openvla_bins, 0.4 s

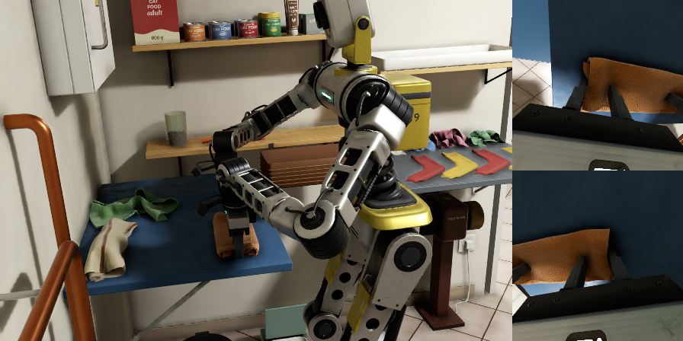R -70 128 1438, 7 99 14, -13 -13 98, 40. L -44 187 1259, 2 88 48, -15 -47 87, 40. Base. Camera 588, -5 -95 -31

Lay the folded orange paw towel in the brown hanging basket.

129 129 124 118 129 126 63 127 126 132 139 128 129 64 128 128 128
